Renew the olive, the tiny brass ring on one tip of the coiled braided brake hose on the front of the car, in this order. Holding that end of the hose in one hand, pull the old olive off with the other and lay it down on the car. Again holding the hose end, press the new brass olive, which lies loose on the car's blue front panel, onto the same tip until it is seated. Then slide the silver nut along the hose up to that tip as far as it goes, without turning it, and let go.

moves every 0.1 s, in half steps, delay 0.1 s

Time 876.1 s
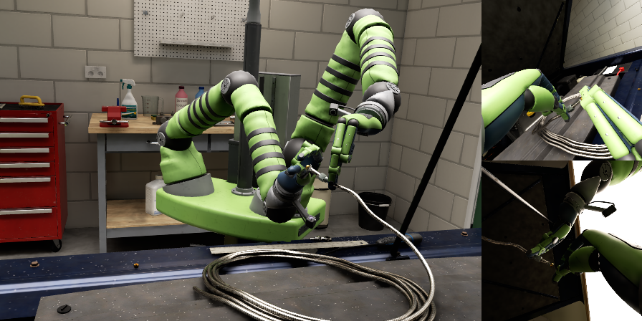C513 R529547451469471409555417509003t517528646i515558644m506534582e501521566 L544550441467584457534554577000t514468646i514450644m506464566e585476569

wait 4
Rt499499499
hold
hold
R507498501502504504500
R515500497504506508500t499497499
R522500495505508509500
R522502495505508509500
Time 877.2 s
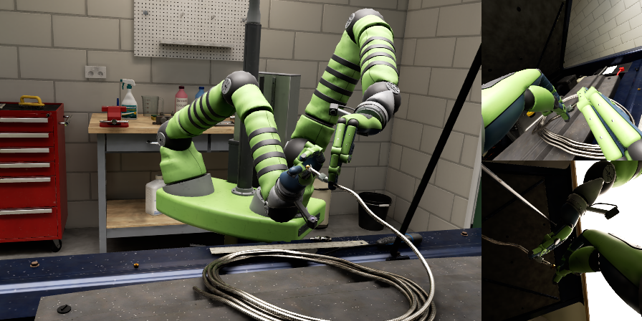C513 R530547451468471410557418506004t516527646i515558644m506534582e502521567 L544550441467584457534554577000t514468646i514450644m506464566e585476569

R521502493
R518502494502502504500
hold
R506500499
hold
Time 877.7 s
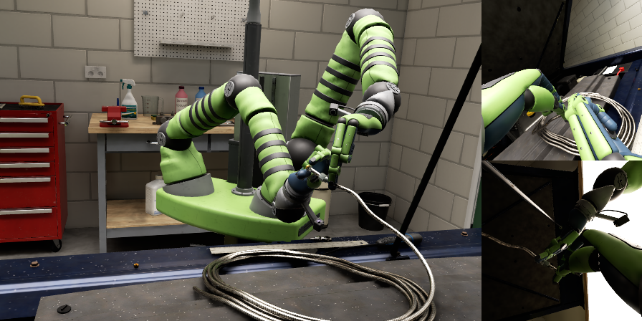C513 R534548449467472410560420503004t516527646i515558644m506534582e504523567 L544550441467584457534554577000t514468646i514450644m506464566e585476569

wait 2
Rt499505499i500494500
hold
Rt499505499i500494500
Rt499501499i500497499
Rt500512499i502486494m500499498
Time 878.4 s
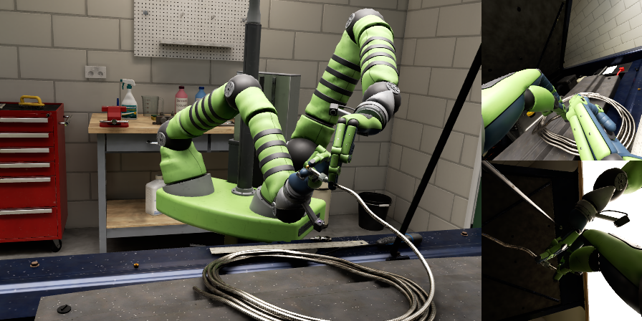C513 R534548449467472410560420503000t516532646i515554645m506535582e504523567 L544550441467584457534554577000t514468646i514450644m506464566e585476569

Rt500525496i503476487m500500497
Rt501534494i504469483m500500497
Rm500500496
Rt501535493i506469483m501500496
Rm501500496
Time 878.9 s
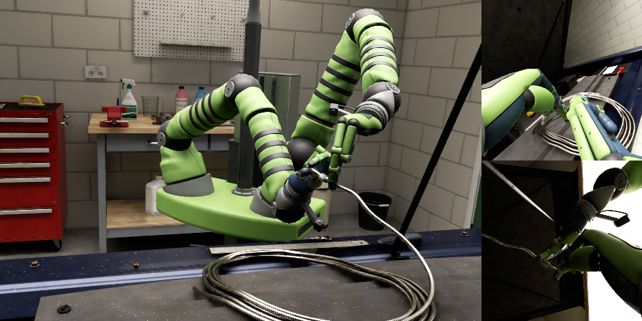C513 R534548449467472410560420503000t516535646i516552644m506535580e504523567 L544550441467584457534554577000t514468646i514450644m506464566e585476569

Ri504468482m501500496
R498500503
hold
R496502502t501533494m500500496
hold
